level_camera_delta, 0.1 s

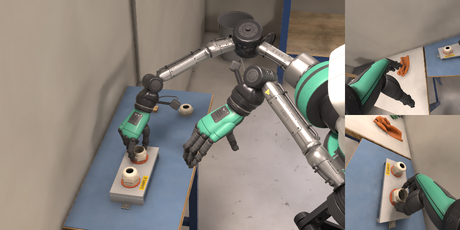R -138 1178 1340, 0 100 0, -60 0 -80, 27, tips 15 17 124, 15 74 125, 6 45 63, -10 43 56, -22 42 51. L 68 898 1019, 0 100 0, 96 0 29, 96, tips 15 12 123, 21 -106 124, 4 -106 125, -13 -107 122, -28 -104 102. Camera 1243, -2 61 79, 100 3 0

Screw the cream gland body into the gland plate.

R500501500500517500485t500517497i502484496m500500500r500499500l501499501 L500500500
